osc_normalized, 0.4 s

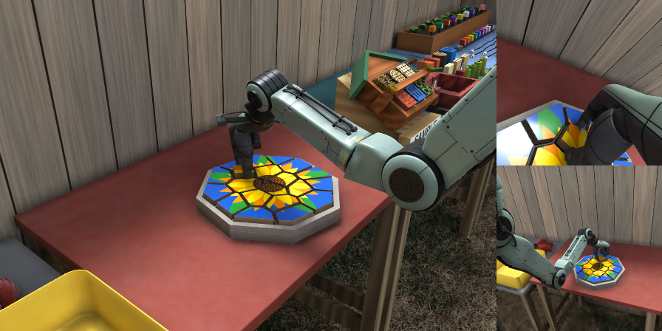R 728 -124 68, 0 0 -100, 82 -58 0, 23, tips 19 26 149, 20 82 150, 8 54 76, -14 51 68. Base. Camera 96 667 606, 54 -70 -47, -79 -61 0

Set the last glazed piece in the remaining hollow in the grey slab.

[0.001, 0.000, -0.013, 0.000, 0.000, 0.000, 0.59, -0.008, -0.125, 0.025, -0.012, 0.116, 0.026, 0.000, 0.000, 0.000, 0.000, 0.000, 0.000, 0.000, 0.000, 0.000]
